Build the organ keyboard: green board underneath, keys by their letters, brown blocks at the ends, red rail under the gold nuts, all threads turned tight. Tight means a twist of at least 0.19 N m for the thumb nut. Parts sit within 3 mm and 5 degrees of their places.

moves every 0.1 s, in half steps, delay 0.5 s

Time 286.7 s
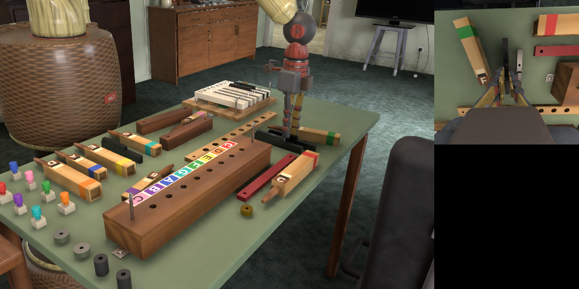C527 R550608493500600500442500419009e468475519

R448452619
R448466626502502505500
R447478627
R446484629
R444492628503500503500
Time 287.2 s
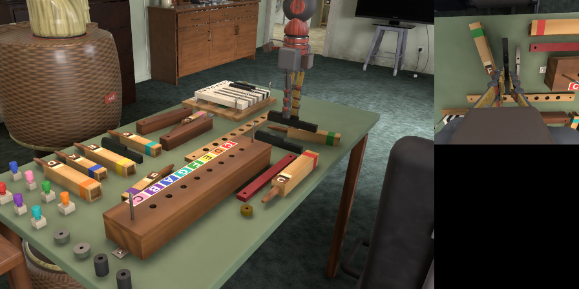C527 R548592497501600500442500419009e463462523

R444496630
R445502631503500503500
R446508629
R449518617
R456524601504500502500
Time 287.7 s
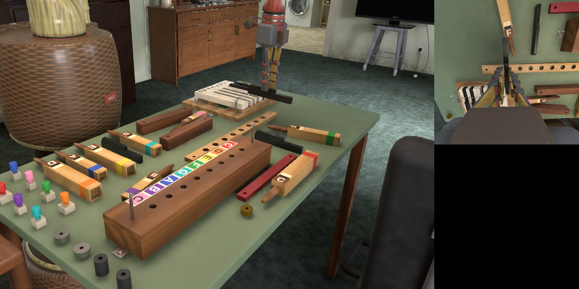C527 R533584531499600500441499419009e453444542

R470524568
R483524536
R493514512502502501500
hold
R497496501500500500500
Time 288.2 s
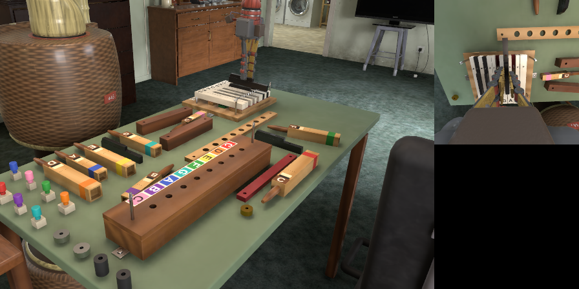C527 R520587562497600500441498419009e449441557

hold
hold
R498500499
R498506499
R498512499
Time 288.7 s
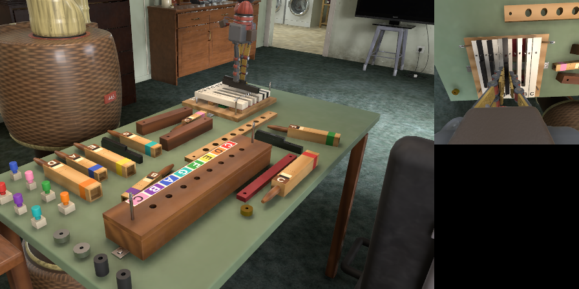C527 R517591569496600501441499420009e450443560

R498516499
R498518499499500497500
R496518498
R496518500498500495500
R496516500496500494500
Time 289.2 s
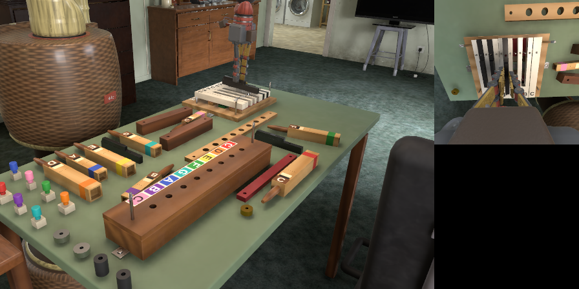C527 R517592569496600501441498419009e450444560

R496514500
R497510501
R498506499
hold
hold
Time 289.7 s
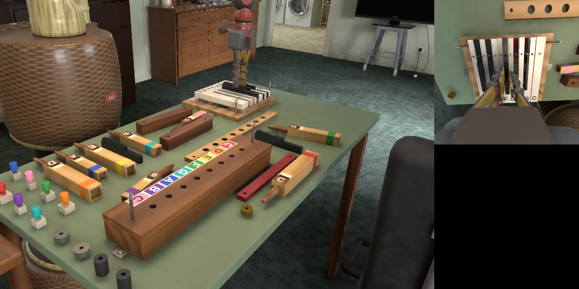C527 R516597569497600500441499419009e452446561

hold
R496496498500500500510
R496496498500500500506
hold
R498496499
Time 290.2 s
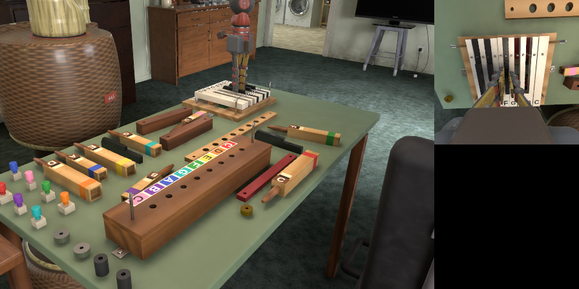C527 R516600569499600499441499419009e452447561

hold
hold
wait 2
R498480499
R499464491
R510450454
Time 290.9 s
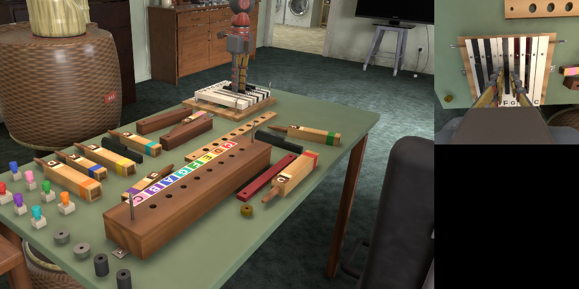C527 R516600569499600499441499419016e452447561

R520450415500500500525
R533458379
R537472364
R538484358500502500500
R539490358
R539496358
R538500358
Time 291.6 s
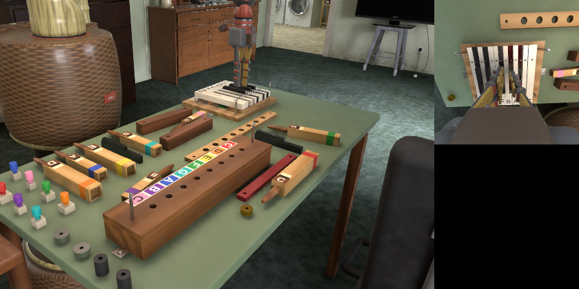C527 R520591559499600499441499419016e450443553

R538508358
R539514360499500497500
R535526369
R530534387
R519536423
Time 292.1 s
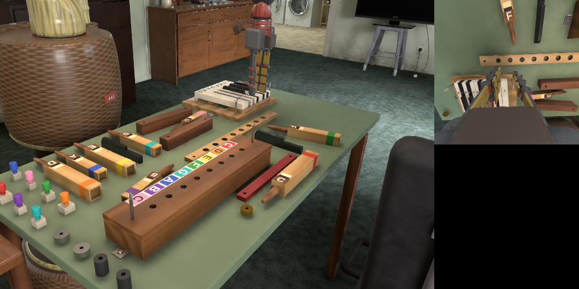C527 R531589523499600500440500420038e455448535

R510530461
R503518488
hold
hold
hold
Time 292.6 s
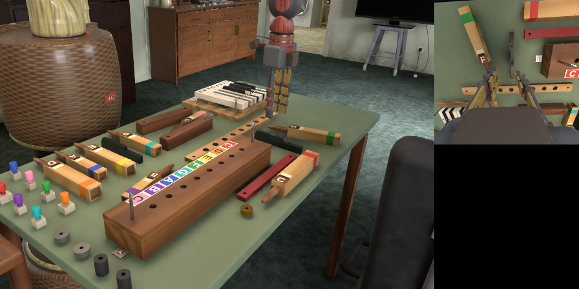C527 R540595491499600501440500420041e462462518

hold
R495502502500500500477
R492506503
R491510505
R492510503
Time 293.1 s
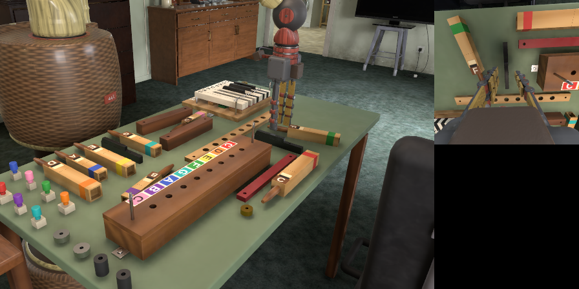C527 R541599489500600500440500420041e462464518

R494512504500502500500
R495514502
R497518501
R496520498
R498520499
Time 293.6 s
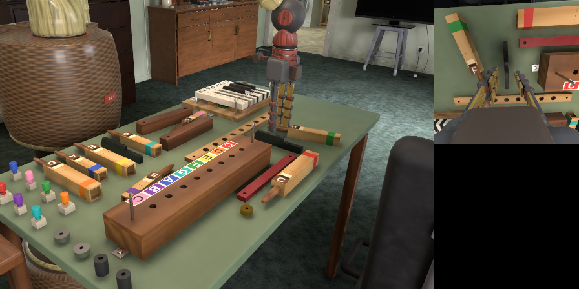C527 R541600489500600500440500420040e463465518

R498518499
R498510499
hold
hold
R496496498501500498489
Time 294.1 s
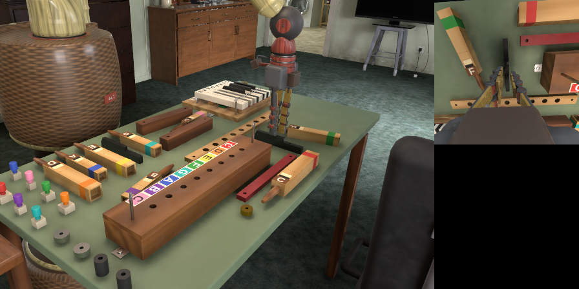C527 R540606490500600500440500420018e464468517

hold
R498496499
hold
hold
hold
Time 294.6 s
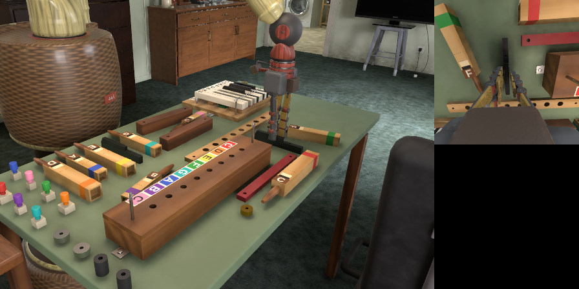C527 R540608490500600500440500420018e464470517

hold
hold
R496496498500500500496
hold
hold
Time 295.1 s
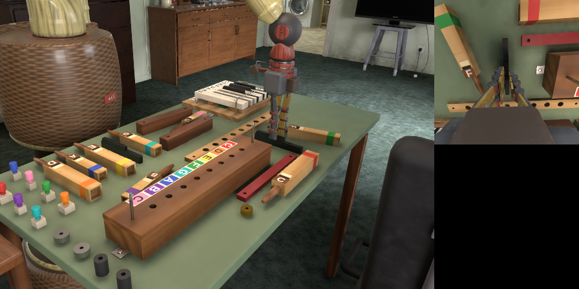C527 R540608490500600500439500420010e464469517

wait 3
R497482501
R497464501
R497432503
R491412511
R483408547
R467424586501498503500
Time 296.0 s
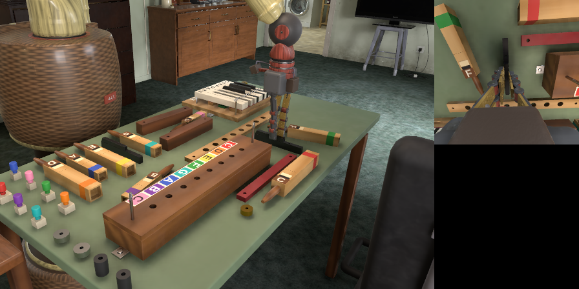C527 R540608490500600500440500420009e464469517

R457448614500498504500
R455464624
R456480627502500505500
R454486626
R454492626503500503500
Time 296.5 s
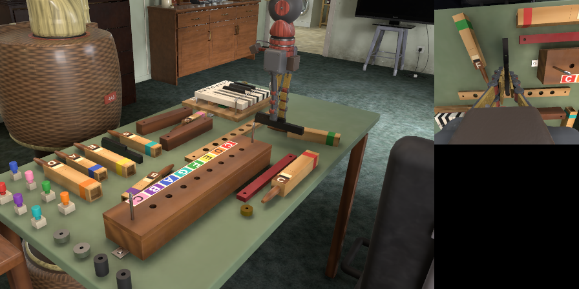C527 R539593493501600500440501420009e459457521

R451496627503498503500
R451504629
R454510626
R459520615503500503500
R465526596
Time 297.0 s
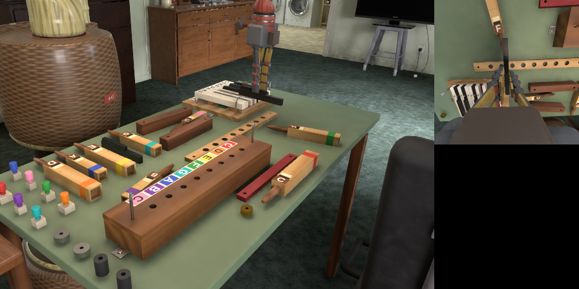C527 R527584526498600500440499420009e450442540

R476530564
R486526533
R494512510
R497502503
hold
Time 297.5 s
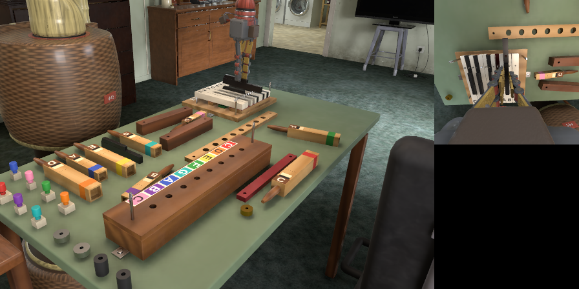C527 R516586554496600500441498419009e447439553

hold
R498502499
R498508499
R498514499
R498516499
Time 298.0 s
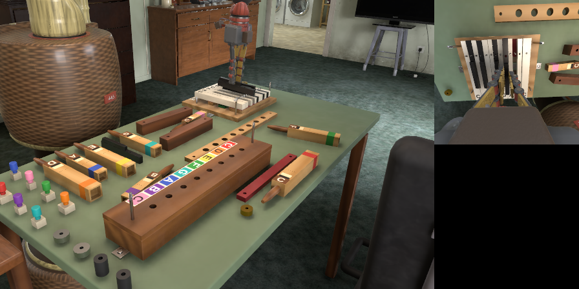C527 R513592563495600501441498419009e448441557

R496516498499500497500
R496516498
R496516500498500495500
R495516502496500494500
R495514502
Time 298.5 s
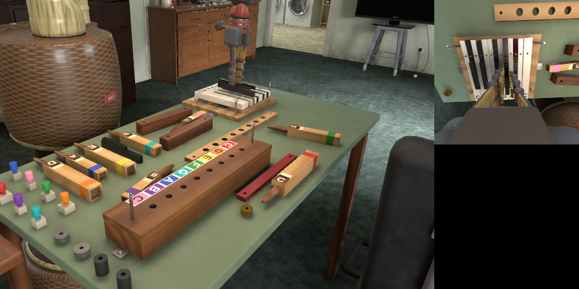C527 R513594564495600501441498419009e450443557

R498510499
hold
R499500497
hold
hold
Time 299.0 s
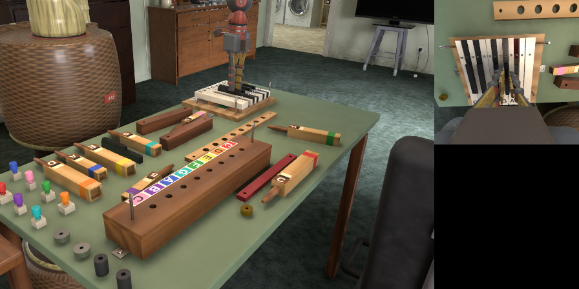C527 R512599564499600499441498419009e451445559

R496498500500500500510
R496498498500500500506
hold
R498496499
hold
hold
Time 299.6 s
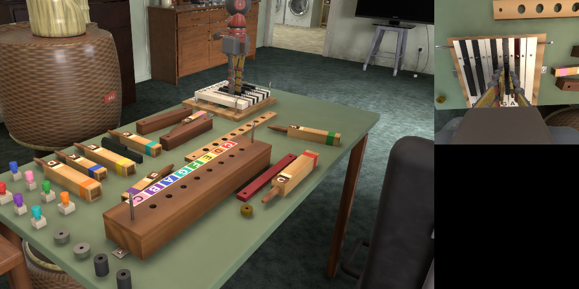C527 R513600564499600499441498419009e451446559

hold
hold
R496482498
R493468495
R477458473
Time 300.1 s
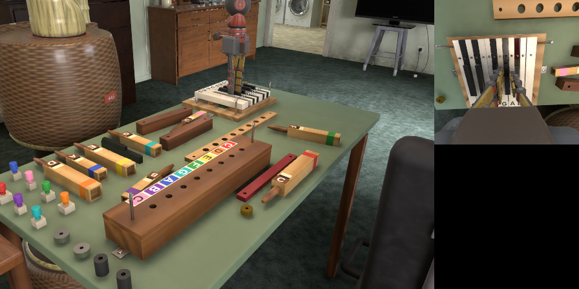C527 R512601564499600499441498419016e451446559

R453462446500500500525
R429472416
R416484400500500500500
R408492393
R408494393
R408496393
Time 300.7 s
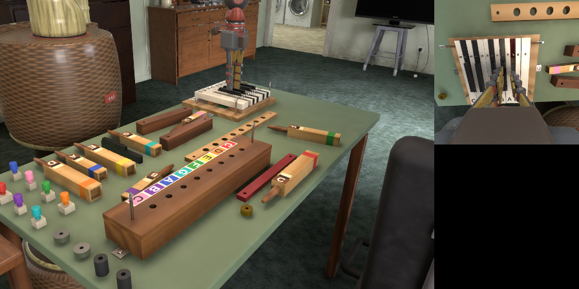C527 R508594559499600499441498419016e446440556

R409498391
R407500390
R409500391500500500500
R408500393
R406502392
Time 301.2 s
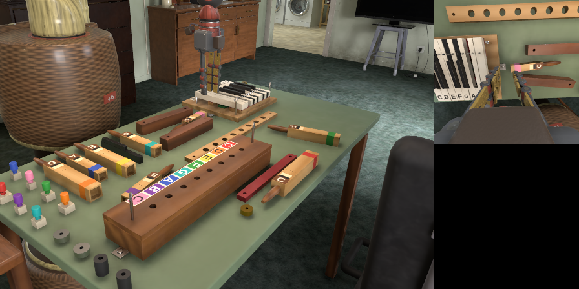C527 R489592536500600500441499419036e437433544

R406504392
R409504391
R409506391
R411508391
R416512400497498501500
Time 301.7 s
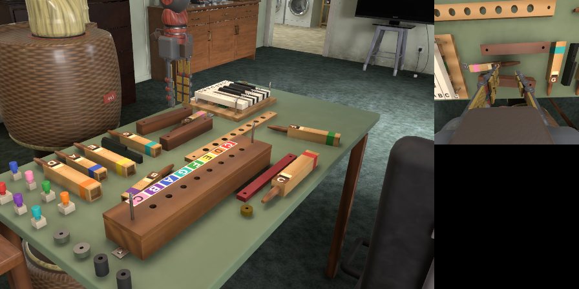C527 R465593506500600501441501419041e423429526

R427514411
R446516436
R468516463
R486510486
hold
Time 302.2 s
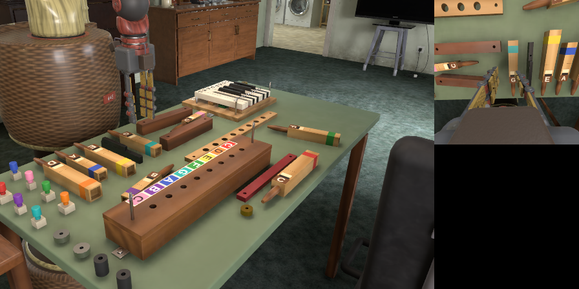C527 R444595479501600501441502419041e412430510

hold
hold
hold
hold
R499498502
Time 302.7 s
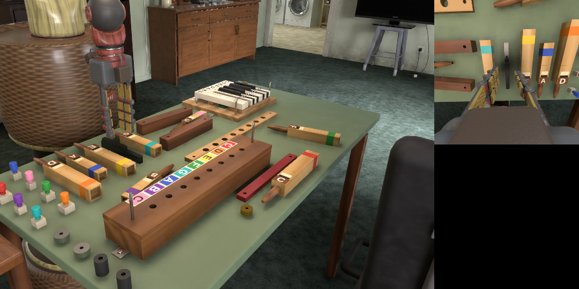C527 R436598469501600501442501419041e410433503

R501498503
R500498504
hold
hold
hold
R495500502500500500478
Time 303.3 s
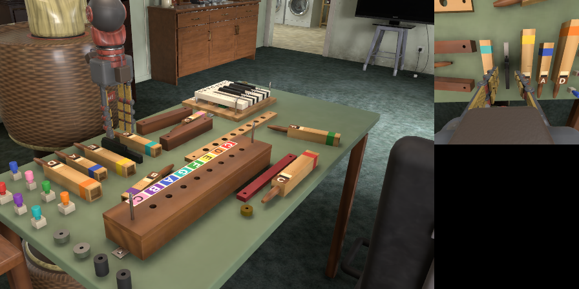C527 R436599470500600500442500419041e410433503

R492506503
R491510505
R492512503
R495512502
R495514502
R497516503
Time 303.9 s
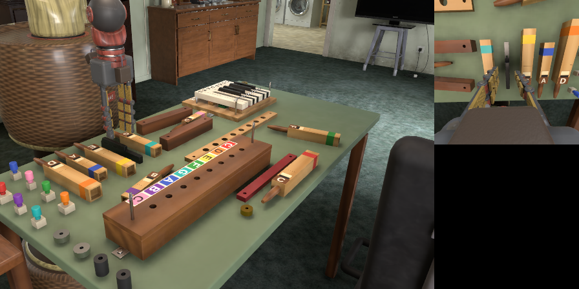C527 R436599470500600500442500419041e410433503

R499520502
R499522502
R499518502
R498510504
hold
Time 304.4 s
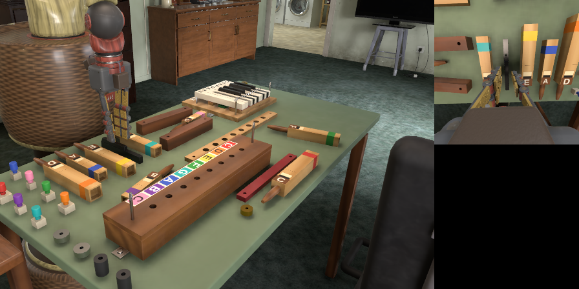C527 R434603470500600500442500419020e411436501

hold
R499496502500502500488
hold
hold
hold
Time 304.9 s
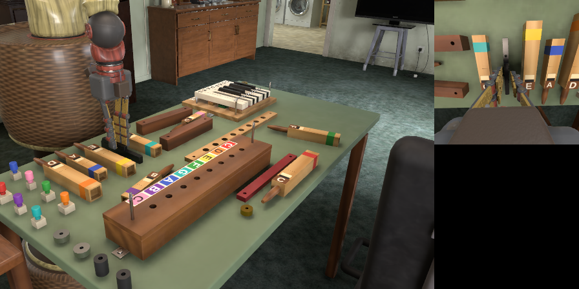C527 R434608470500600500442500419019e413440498

hold
hold
hold
hold
hold
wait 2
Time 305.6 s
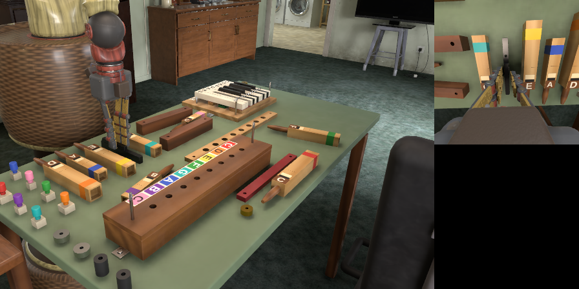C527 R435608470500600501441500419019e413440498

R499496502498500499496
hold
hold
hold
hold
hold
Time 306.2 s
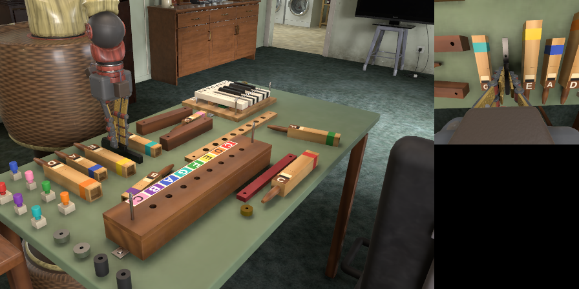C527 R435608470500600500441500419010e413440498

R499480502
R498460504
R505426509e477454545
R516406524e473444565
R545410553501500503500
R572430586
R591456605
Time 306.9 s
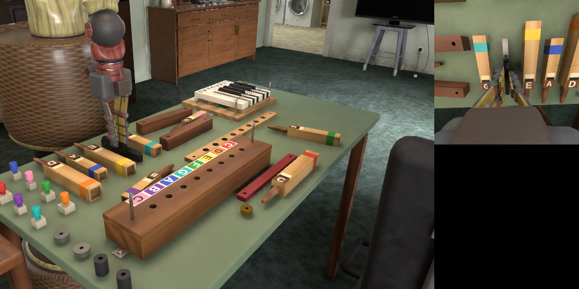C527 R435605470500600500441500419009e411437500

R597468610
R596476613504500500500
R596478613
R596484613
R593490615504500500500
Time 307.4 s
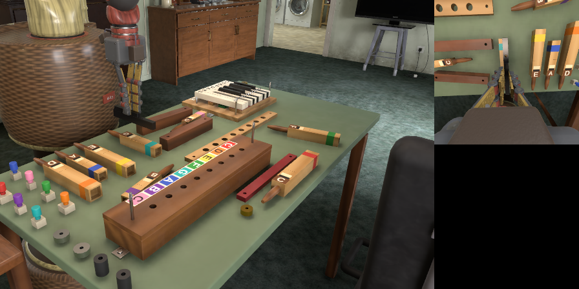C527 R445587482499600499441498419009e409426515

R596492613
R596494613504500500500
R597496612504500500500
R597500612
R597504612504500500500
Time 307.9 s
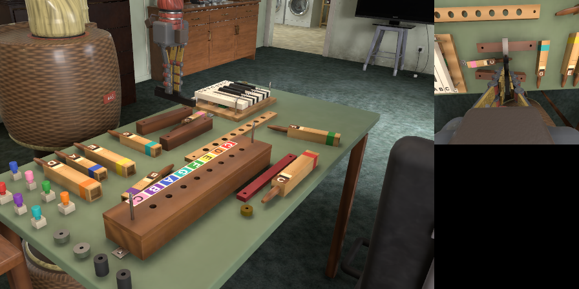C527 R468582510498600499441498419009e418424531

R593508610
R584520600
R569532583
R542538550
R516536520503500499500
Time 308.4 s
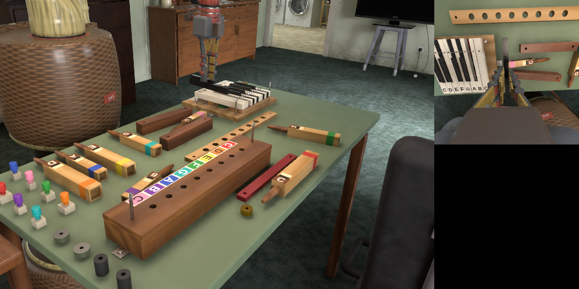C527 R494582541496600500441498419009e434429546

R497522501
hold
R498496499
hold
hold
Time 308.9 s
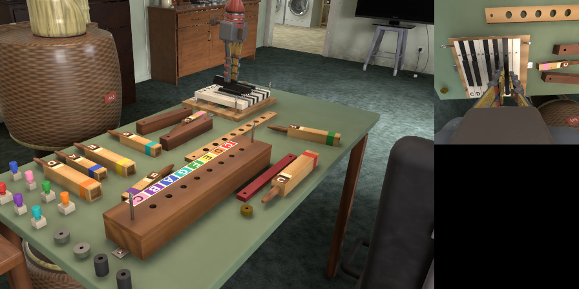C527 R509589558496600501441498419009e444437554

hold
hold
R497496497
hold
hold
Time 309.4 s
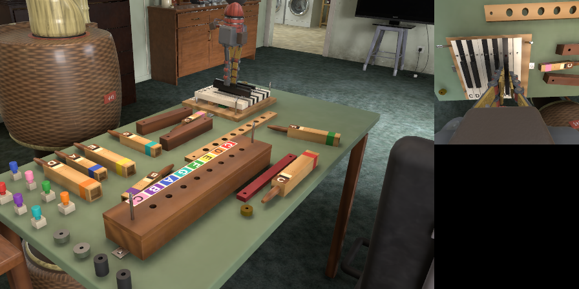C527 R509592558496600502441499419009e446439554

hold
R496500498
R496506498
R496512498
R498516499
R498518499499500497500
R497518501
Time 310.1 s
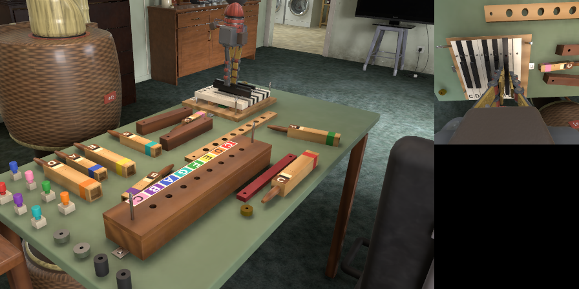C527 R509592558496600502441499419009e446439554

R496518500498500495500
R496522500498500495500
R496518500
R496510500
hold
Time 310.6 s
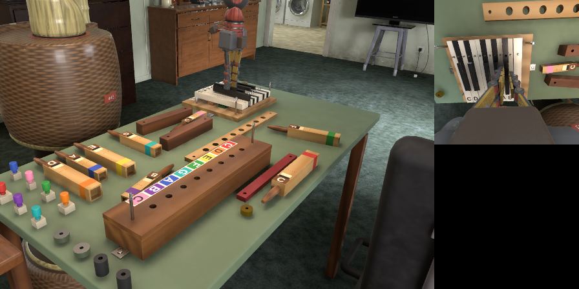C527 R509595558496600502441499419010e448441554

hold
R498498499498500499510
R498498499498500499506
hold
hold
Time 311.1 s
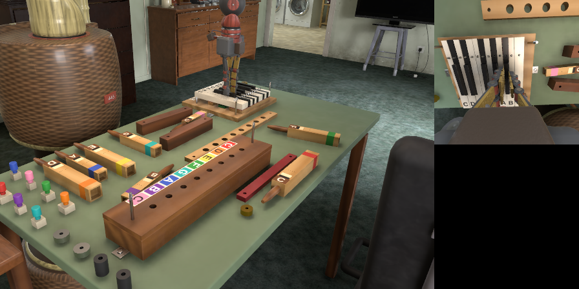C527 R508600558499600500441499419009e449444555

hold
hold
hold
hold
hold
hold
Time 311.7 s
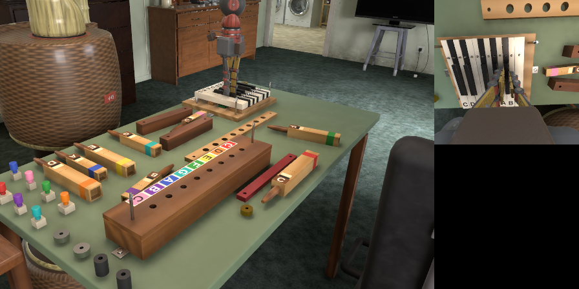C527 R508600558499600499441499419009e449444555

R496482498
R494468493500504500500
R484452472500520500500
R469450444500538500540
R454456412501560498540
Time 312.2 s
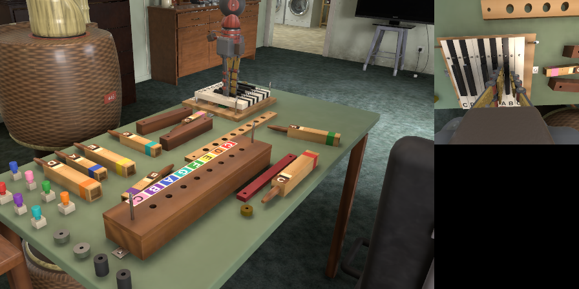C527 R508600558499600499441499419016e449444555

R442470389501574498540
R433482379500584500540
R434490377500586500540
R433498379500586500539
R434504377500586500500
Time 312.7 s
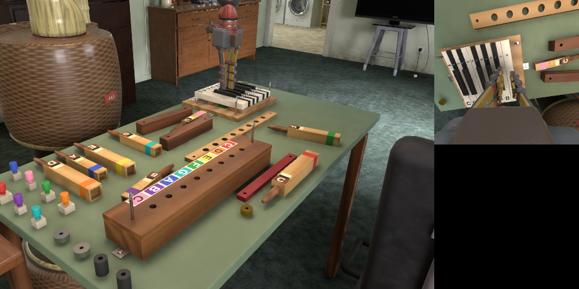C527 R503591549500600499423500436016e442436550

R434510377499586502500
R434518382499582502500
R443528396499572502500
R455534416497558501500
R470534446497538501500
